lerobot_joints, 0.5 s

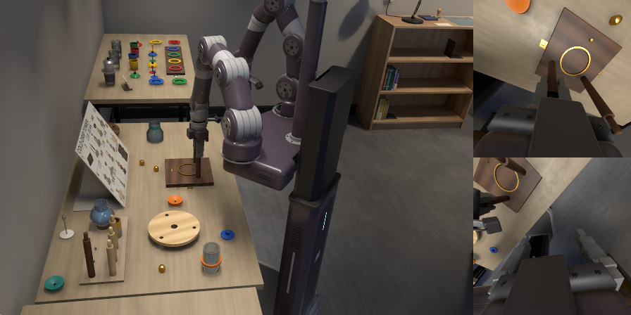R joints 5 -1 25 133 0 23 -8, 289 -211 292, 0 0 -100, 5 -100 0, 94. L joints -35 37 32 93 -1 18 91, 367 -25 144, 0 0 -100, 82 -57 0, 21. Torso joints 740. Base. Camera -521 1299 1103, 40 -75 -52, -86 -50 6
{"right_j1.pos": 5.5, "right_j2.pos": -1.0, "right_j3.pos": 25.1, "right_j4.pos": 133.4, "right_j5.pos": -0.1, "right_j6.pos": 22.6, "right_j7.pos": -8.3, "right_grip.pos": 100, "left_j1.pos": -35.0, "left_j2.pos": 37.0, "left_j3.pos": 32.1, "left_j4.pos": 92.7, "left_j5.pos": -0.7, "left_j6.pos": 18.1, "left_j7.pos": 91.1, "left_grip.pos": 22, "t1.pos": 739.6, "forward.pos": 0.0, "left.pos": 0.0, "turn_left.pos": 0.0}

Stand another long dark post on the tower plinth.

{"right_j1.pos": 5.5, "right_j2.pos": -1.0, "right_j3.pos": 25.1, "right_j4.pos": 133.3, "right_j5.pos": -0.1, "right_j6.pos": 22.7, "right_j7.pos": -8.3, "right_grip.pos": 100, "left_j1.pos": -34.9, "left_j2.pos": 37.2, "left_j3.pos": 32.1, "left_j4.pos": 92.5, "left_j5.pos": -0.2, "left_j6.pos": 18.1, "left_j7.pos": 27.7, "left_grip.pos": 12, "t1.pos": 739.5, "forward.pos": 0.0, "left.pos": -0.1, "turn_left.pos": 0.0}
